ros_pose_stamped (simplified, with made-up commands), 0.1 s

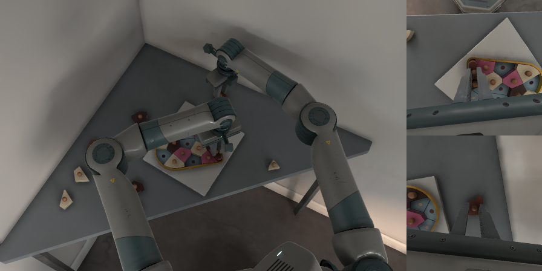R 812 -38 38, 9 5 -99, 51 -86 0, 24. L 581 19 53, 0 0 -100, -26 97 0, 13. Base. Camera 7 197 1374, 43 -10 -90, -17 -98 2
right_pose: {position: {x: 0.8117, y: -0.0384, z: 0.0380}, orientation: {x: -0.964, y: -0.261, z: -0.049, w: 0.015}}
right_gripper: {position: 0.0241}
left_pose: {position: {x: 0.5812, y: 0.0189, z: 0.0531}, orientation: {x: 0.129, y: -0.992, z: 0.000, w: 0.001}}
left_gripper: {position: 0.0130}
base: {forward: 0.0000, left: 0.0000, turn_left: 0.000}

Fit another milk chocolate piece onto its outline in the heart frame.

right_pose: {position: {x: 0.8119, y: -0.0394, z: 0.0278}, orientation: {x: -0.964, y: -0.262, z: -0.053, w: 0.014}}
left_pose: {position: {x: 0.5801, y: 0.0184, z: 0.0411}, orientation: {x: 0.129, y: -0.992, z: 0.001, w: 0.000}}
left_gripper: {position: 0.0093}
base: {forward: 0.0000, left: 0.0001, turn_left: 0.000}
